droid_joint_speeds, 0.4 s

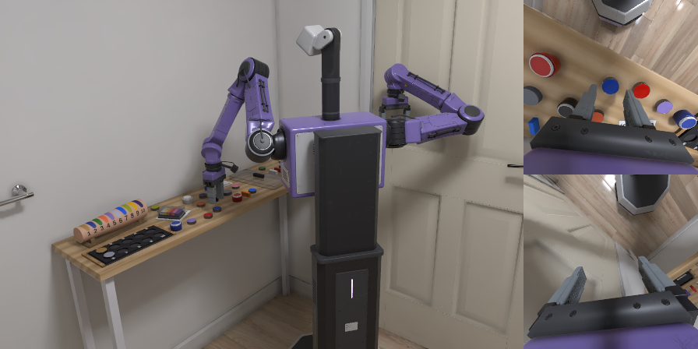R joints 78 95 135 129 -5 -151 102, 321 -368 279, 0 0 -100, 0 100 0, 94. L joints 146 -8 -36 139 67 -34 -22, 298 397 55, 0 0 -100, -79 61 0, 48. Torso joints 755. Base. Camera -1455 510 756, 93 -16 -33, -19 -98 -5

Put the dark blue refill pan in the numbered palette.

[0.00, -0.01, 0.01, 0.00, 0.01, -0.01, 0.02, 0.00, -0.12, 0.19, 0.08, -0.06, 0.07, 0.21, -0.19, 0.49, 0.000, 0.000, 0.000, 0.000]
